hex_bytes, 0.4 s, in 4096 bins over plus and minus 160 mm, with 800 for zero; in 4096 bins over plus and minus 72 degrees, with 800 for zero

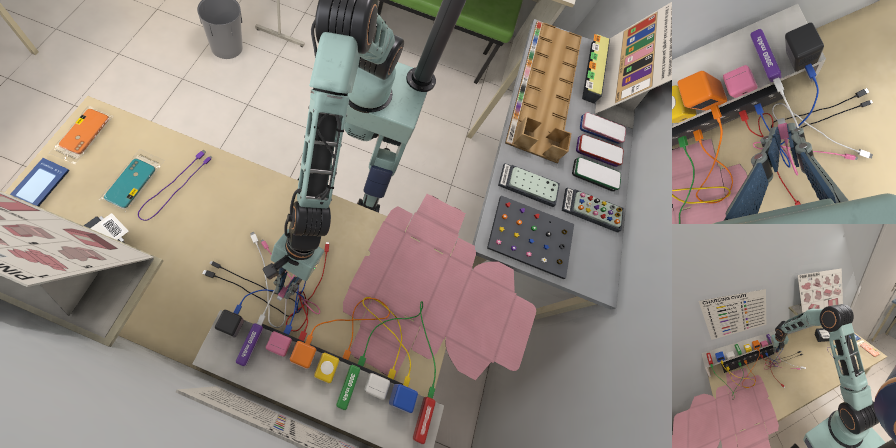R -33 950 210, -18 94 -28, -86 -2 50, 15. Base. Camera 1105, 9 92 38, 100 -10 0

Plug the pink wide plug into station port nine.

8A6791B8C844802753FFF800800800
